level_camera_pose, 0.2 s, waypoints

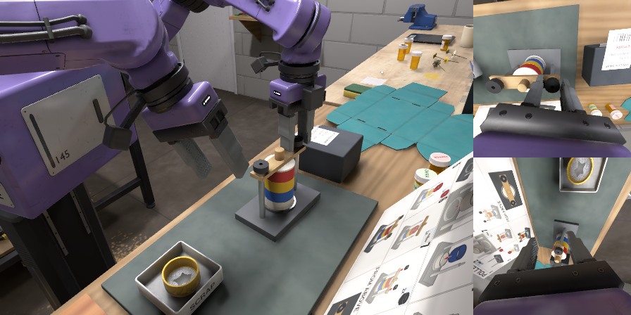R -40 255 380, 40 91 5, -81 33 48, 60. L 95 306 536, 0 100 0, 81 0 58, 35. Base. Camera 457, -3 54 84, 100 6 0
R490564345540591505419533548060 L524577384500600500581500558035 B500500500

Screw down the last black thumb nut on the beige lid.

R490564345540591505419533549060 L524577384500600500530500595035
